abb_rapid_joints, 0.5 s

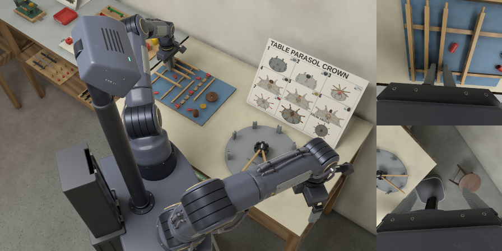R joints 1 8 6 100 -21 75 19, 404 -260 332, 0 0 -100, -15 -99 0, 110. L joints 72 48 15 66 -26 52 -109, 293 694 34, 0 0 -100, -85 -52 0, 17. Torso joints 588. Base. Camera 3 -648 1364, 15 59 -80, 94 -34 -8
T_ROB_R: MoveAbsJ [1.2,7.7,5.8,99.6,-21.3,75.3,19.2], vmax, fine, tool0;
T_ROB_R: g_MoveTo 110.0;
T_ROB_L: MoveAbsJ [72.5,47.7,15.4,65.7,-25.8,51.8,-109.1], vmax, fine, tool0;
T_ROB_L: g_MoveTo 16.8;
Set_torso [588.3];
Set_base [0.0,0.0,0.0];

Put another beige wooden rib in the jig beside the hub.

T_ROB_L: MoveAbsJ [72.5,48.3,15.4,65.7,-26.0,51.4,-109.4], vmax, fine, tool0;
T_ROB_L: g_MoveTo 0.0;
